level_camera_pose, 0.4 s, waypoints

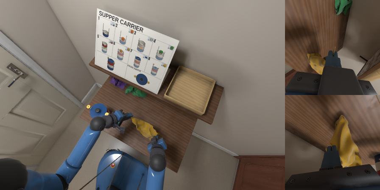R 101 872 100, 9 81 57, -87 35 -35, 2. L -63 832 223, 64 67 37, 46 -73 50, 2. Base. Camera 1037, 2 92 40, 100 -2 0
R525718275509581557413535465002 L484708306564567537546427550002 B500500500

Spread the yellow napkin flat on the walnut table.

R529706272514570570424553462005 L484698301567558547545418536000
